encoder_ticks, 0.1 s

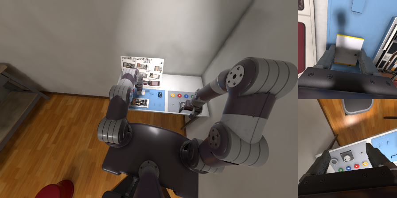R joints -2 10 29 124 0 17 2, 328 -178 245, 0 0 -100, 0 100 0, 94. L joints 7 79 13 53 0 35 93, 552 249 20, -1 0 -100, -98 -17 1, 62. Torso joints 840. Base. Camera 7 17 896, 48 13 -87, 25 -97 0
2023,2162,2378,3460,2047,2240,2074,94,2128,2951,2201,2647,2049,2445,3105,62,840,0,0,2048

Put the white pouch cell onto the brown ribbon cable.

2023,2161,2378,3461,2047,2240,2074,94,2128,2925,2209,2668,2049,2441,3106,59,840,0,0,2048
